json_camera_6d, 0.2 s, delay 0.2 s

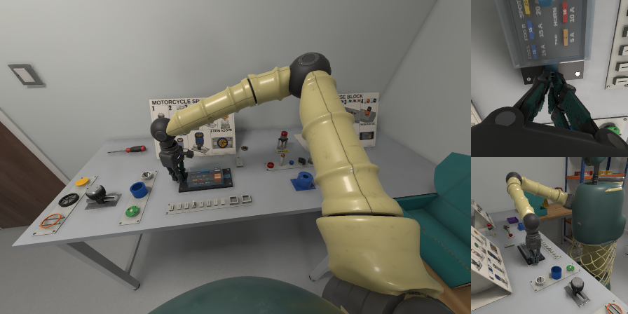R -249 87 691, 0 78 62, -26 60 -76, 8. Base. Head -20 39. Camera 535, 0 -78 -63
{"arm": {"position": [-0.249, 0.087, 0.691], "rotation": [0.964, 0.165, -0.207, -0.265, 0.599, -0.756], "gripper": 0.008}, "base": [0.000, 0.000, 0.000], "head": [-0.350, 0.680]}

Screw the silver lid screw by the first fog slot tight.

{"arm": {"position": [-0.238, 0.079, 0.701], "rotation": [0.416, 0.570, -0.708, -0.909, 0.263, -0.322], "gripper": 0.000}, "base": [0.000, 0.000, 0.000], "head": [-0.349, 0.680]}
